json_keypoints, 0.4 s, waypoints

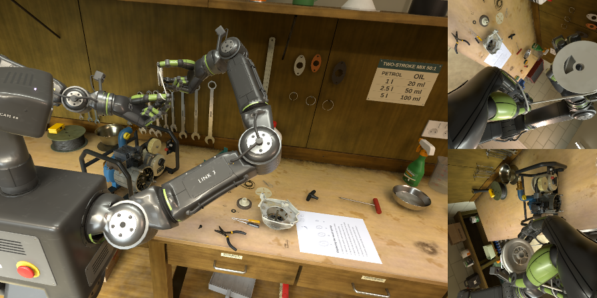R 419 -170 549, -25 97 -1, 55 13 -83, 61, tips 12 7 124, 24 82 125, 6 84 125, -10 43 56, -22 41 51. L 324 -209 509, 4 -90 43, -46 36 81, 0, tips 15 -42 126, 24 -50 125, 6 -48 125, -10 -42 57, -22 -41 52. Camera -355 -447 770, 86 9 -50, 14 -99 7
{"right": {"points": [449.5, -285.9, 550.1, 397.2, -175.1, 582.2, 441.5, -164.4, 515.3], "thumb": [11.8, 7.1, 123.8], "index": [24.2, 82.4, 125.3], "middle": [5.8, 83.6, 125.3], "ring": [-10.0, 43.2, 55.7], "little": [-22.0, 41.4, 50.8]}, "left": {"points": [318.6, -100.8, 457.5, 319.0, -205.5, 516.9, 328.2, -212.8, 500.7], "thumb": [15.2, -42.1, 125.7], "index": [24.4, -49.6, 125.5], "middle": [6.2, -47.6, 125.2], "ring": [-10.1, -42.2, 57.2], "little": [-21.5, -40.9, 51.9]}}

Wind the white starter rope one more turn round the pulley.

{"right": {"points": [449.3, -285.7, 550.6, 401.4, -173.8, 576.4, 437.2, -165.2, 522.2], "thumb": [15.7, 28.1, 122.1], "index": [22.8, 72.7, 124.5], "middle": [5.9, 71.8, 123.2], "ring": [-10.3, 42.6, 56.0], "little": [-21.7, 41.4, 50.8]}, "left": {"points": [367.7, -80.7, 444.1, 346.2, -191.0, 487.4, 361.3, -196.8, 475.6], "thumb": [15.7, -54.9, 121.7], "index": [22.1, -43.1, 123.7], "middle": [6.3, -44.6, 123.6], "ring": [-10.0, -42.2, 57.1], "little": [-21.0, -40.7, 52.5]}}
